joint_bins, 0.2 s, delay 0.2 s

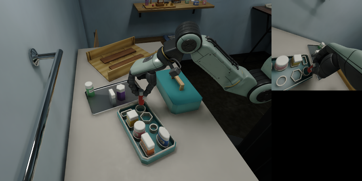R joints 10 17 112 -12 -93 15, 637 -119 124, 1 0 -100, 87 -49 1, 12, tips 20 41 148, 30 72 150, 8 74 149, -13 52 67. Torso joints 634. Base. Camera 739 336 553, -13 -73 -67, -99 17 0

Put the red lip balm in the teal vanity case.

108 125 131 110 118 154 1 128 128 128 128 128 128 128 128 128 128 128 128 128 128 128 128
